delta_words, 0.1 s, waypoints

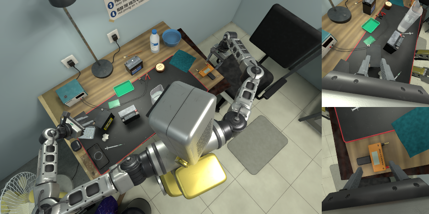R 359 925 661, -22 96 -17, -63 0 78, 76. L -392 829 224, 40 74 54, 81 0 -59, 30. Base. Camera 1019, 0 94 34, 100 0 0

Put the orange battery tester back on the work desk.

R left 6 up 38 near 20 tipaway 0 L right 1 down 1 near 1 B500500500
